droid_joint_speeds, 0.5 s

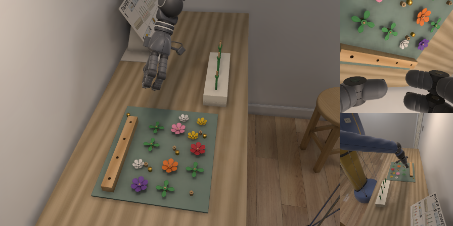R joints 86 42 -109 98 -33 12 24, 803 -50 207, 8 64 -76, -58 65 49, 20, tips 0 -22 159, 15 20 160, -15 20 160. Torso joints 905. Base. Camera 427 575 817, 31 -63 -71, -92 -38 -6

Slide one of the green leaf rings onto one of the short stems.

[0.20, -0.21, -0.22, -0.08, -0.18, 0.02, -0.51, 0.87, 0.000, 0.000, 0.000, 0.000, 0.000, 0.000, 0.000, 0.000, 0.000, -0.008, 0.000, 0.000, 0.000]
